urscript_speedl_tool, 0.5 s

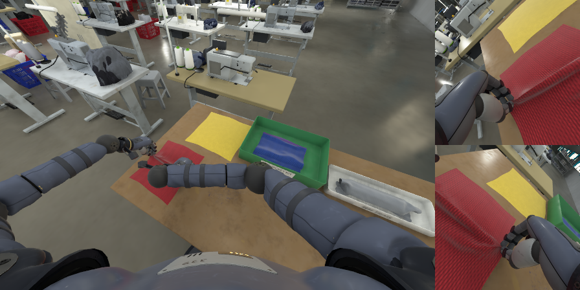R -153 616 315, 1 100 4, 39 -4 92, 0, tips 16 43 122, 21 56 125, 5 55 124, -12 52 122, -28 54 110. L -340 617 424, 2 100 3, -51 4 -86, 0, tips 15 -45 122, 21 -58 125, 4 -57 124, -12 -55 122, -28 -57 109. Base. Head 0 52. Camera 666, 0 79 61, 100 0 0

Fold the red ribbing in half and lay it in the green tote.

speedl(in_tool([-0.041, 0.064, -0.108, -0.02, 0.00, -0.07]), a=5) # right
rq_move(253) # right
set_thumb([0.000, 0.000, 0.000]) # right
set_index([0.000, -0.004, -0.001]) # right
set_middle([0.000, 0.000, 0.000]) # right
set_ring([0.000, 0.000, 0.000]) # right
set_little([0.000, 0.000, 0.000]) # right
speedl(in_tool([0.034, -0.036, -0.110, 0.02, -0.02, -0.14]), a=5) # left
rq_move(255) # left
set_thumb([0.000, 0.000, 0.000]) # left
set_index([0.000, 0.000, 0.000]) # left
set_middle([0.000, 0.000, 0.000]) # left
set_ring([0.000, 0.000, 0.000]) # left
set_little([0.000, 0.000, 0.000]) # left
set_base([0.000, 0.000, 0.000])
set_head([0.00, 0.00])
